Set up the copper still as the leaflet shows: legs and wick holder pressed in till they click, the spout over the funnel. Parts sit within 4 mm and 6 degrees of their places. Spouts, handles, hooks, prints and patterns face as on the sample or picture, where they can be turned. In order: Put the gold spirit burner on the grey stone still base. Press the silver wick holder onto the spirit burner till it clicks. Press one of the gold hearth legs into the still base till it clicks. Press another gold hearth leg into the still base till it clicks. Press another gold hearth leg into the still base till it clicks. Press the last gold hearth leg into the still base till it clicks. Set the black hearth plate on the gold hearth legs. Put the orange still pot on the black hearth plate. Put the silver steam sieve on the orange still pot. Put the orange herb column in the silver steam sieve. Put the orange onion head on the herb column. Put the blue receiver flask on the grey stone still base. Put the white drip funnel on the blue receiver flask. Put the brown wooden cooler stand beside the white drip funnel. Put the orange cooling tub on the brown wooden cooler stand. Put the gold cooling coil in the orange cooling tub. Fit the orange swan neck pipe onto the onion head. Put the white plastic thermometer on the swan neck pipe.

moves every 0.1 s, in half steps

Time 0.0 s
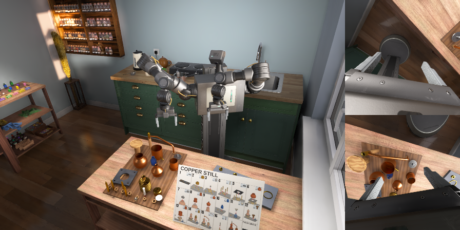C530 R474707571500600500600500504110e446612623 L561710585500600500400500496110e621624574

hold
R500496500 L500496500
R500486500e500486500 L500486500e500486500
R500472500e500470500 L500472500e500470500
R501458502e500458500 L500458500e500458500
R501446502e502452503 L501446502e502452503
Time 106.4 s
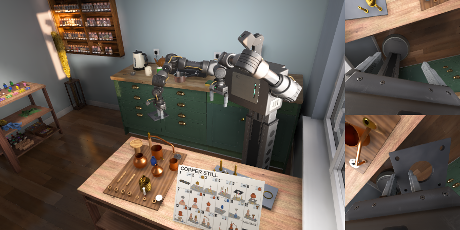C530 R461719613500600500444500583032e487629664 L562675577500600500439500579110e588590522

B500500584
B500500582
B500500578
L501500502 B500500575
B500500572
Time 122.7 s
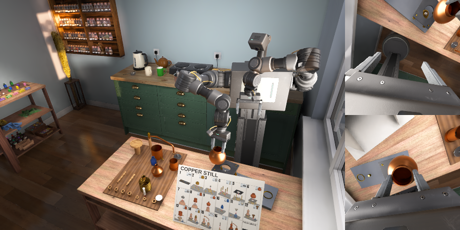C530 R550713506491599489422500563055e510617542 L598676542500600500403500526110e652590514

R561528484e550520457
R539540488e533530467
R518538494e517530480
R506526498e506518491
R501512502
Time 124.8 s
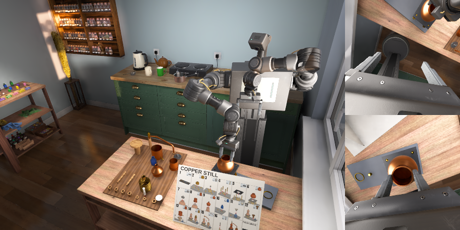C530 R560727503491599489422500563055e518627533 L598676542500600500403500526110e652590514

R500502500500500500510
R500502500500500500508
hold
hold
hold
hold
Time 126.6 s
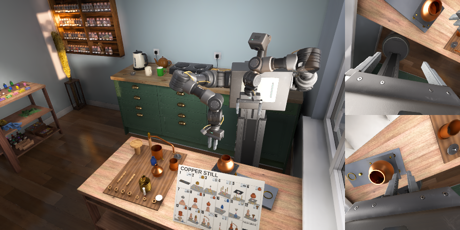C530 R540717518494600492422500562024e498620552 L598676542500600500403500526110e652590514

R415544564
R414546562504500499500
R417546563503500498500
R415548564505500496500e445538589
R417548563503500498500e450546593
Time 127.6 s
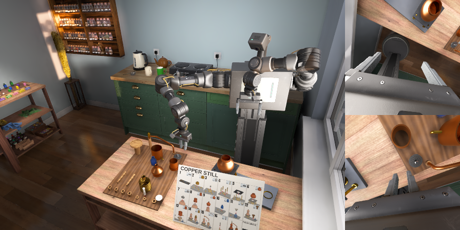C530 R497741550499600499422500562024e472643598 L598676542500600500403500526110e652590514

R443548541e493530553 Le498500501
R462548526e497526530
R482538513500500500500e501524512
R495526504e500512500
R500512500e500504497
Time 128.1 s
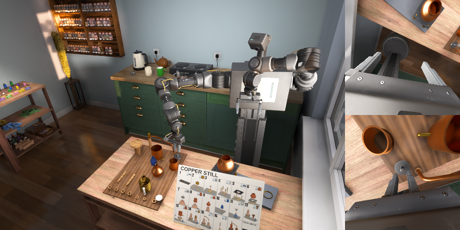C530 R488751557500600500422500562024e471650605 L598675542500600500403500526110e652590514

R502506499
hold
hold
hold
R500514500
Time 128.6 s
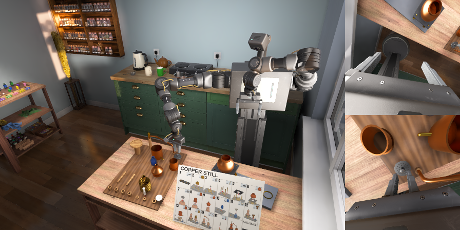C530 R488752557500600500422500562024e471650605 L598676542500600500403500526110e652590514

R500528500
R500538500
R500540500
R500534500
R501524502
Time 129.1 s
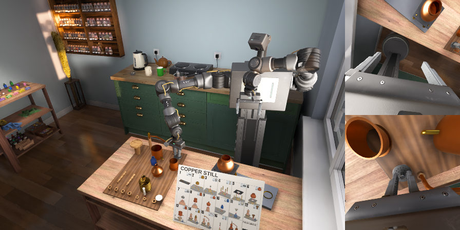C530 R488761557500600500422500562024e471653602 L598676542500600500403500526110e652590514

hold
hold
hold
R500500500500500500477
hold
hold
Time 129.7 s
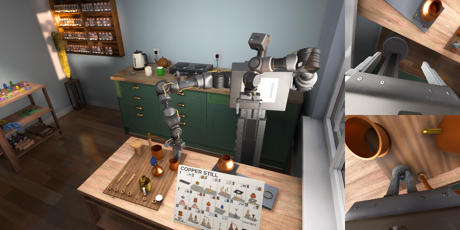C530 R488762557500600500422500562013e471654601 L598676542500600500403500526110e652590514

hold
hold
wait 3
R500486500
R502470499
R508454494
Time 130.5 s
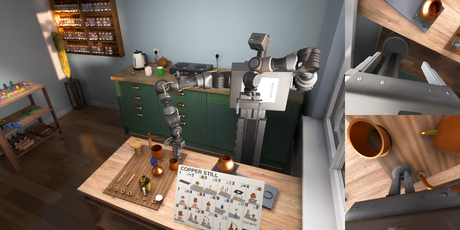C530 R488758557500600500422500562011e471653602 L598676542500600500403500526110e652590514

R518444487
R537438472
R556440458
R573442447e510472430
R578444444e518468418
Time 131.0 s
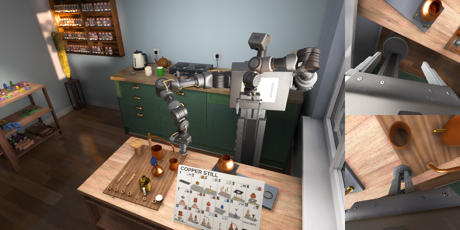C530 R501744547500600499422500562011e472648596 L598675542500600500403500526110e652590514

R579442442
R578444444
R579442442
R579444442e539454413
R579444442e549438413
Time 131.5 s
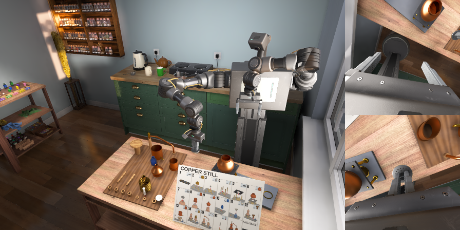C530 R520730533500600500422500562011e479639574 L598676542500600500403500526110e652590514

R578444444
R579442442
R579442442e565440426
R579444442e570436430
R579444442e570444437
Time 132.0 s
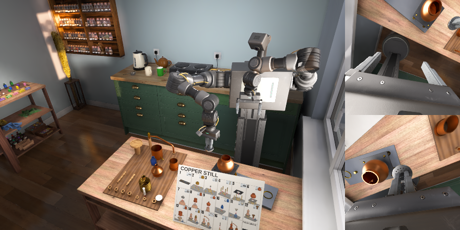C530 R540715518500600500422500562011e494624554 L598676542500600500403500526110e652590514

R578448444e566462445
R575454446e567468449
R568476451
R560504457
R545530466
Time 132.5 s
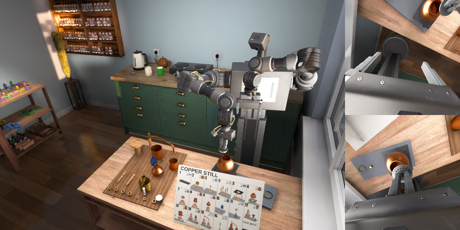C530 R557710505500600500422500562011e510618541 L598676542500600500403500526110e652590514

R530542477
R514538489
R506524495
R500512500
hold
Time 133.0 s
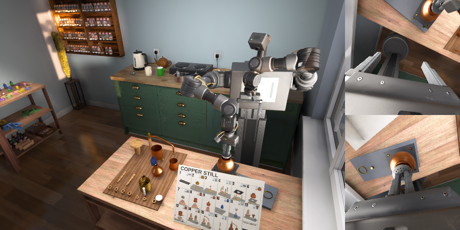C530 R560716503500600500422500562011e514623536 L598676542500600500403500526110e652590514

hold
hold
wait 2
R501508502
R501516502
R500520500
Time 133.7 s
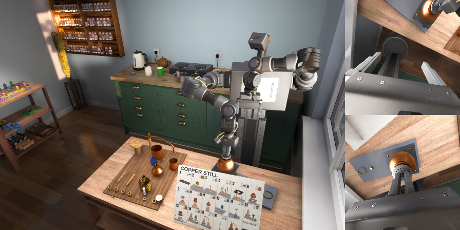C530 R560719503500600500422500562011e514625536 L598676542500600500403500526110e652590514

R500520500
R500520500
R500518500
R500510500
R501504502
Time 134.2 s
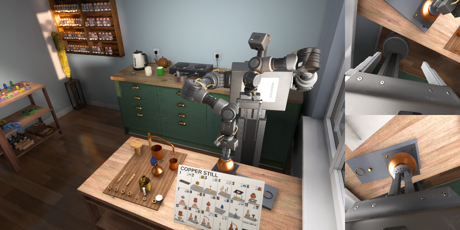C530 R560722503500600500422500562011e514628535 L598676542500600500403500526110e652590514

hold
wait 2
R500504500500500500510
R500504500500500500509
hold
hold
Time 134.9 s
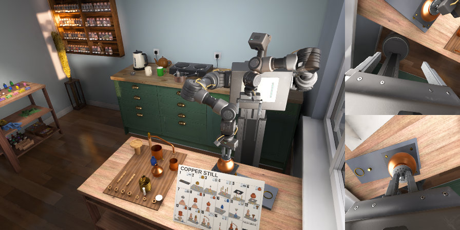C530 R560723503500600500422500562020e514628535 L598676542500600500403500526110e652590514

hold
hold
hold
R500498500
hold
hold
